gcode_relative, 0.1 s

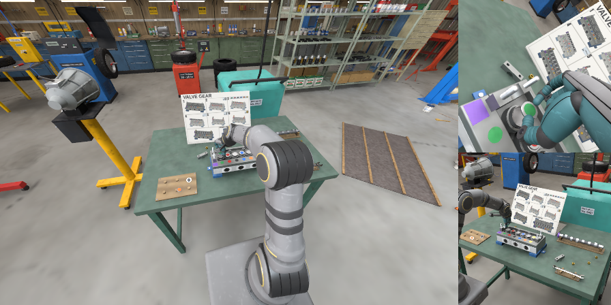R 568 45 109, 0 0 -100, 95 32 0, 11, tips 14 22 91, 15 54 92, 6 38 52. Base. Camera 19 139 652, 69 -18 -70, -24 -97 0

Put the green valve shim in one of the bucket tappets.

G91 G1 X0.3 Y-0.5 Z-0.4 A0.0 B0.0 C0.0 S0.0
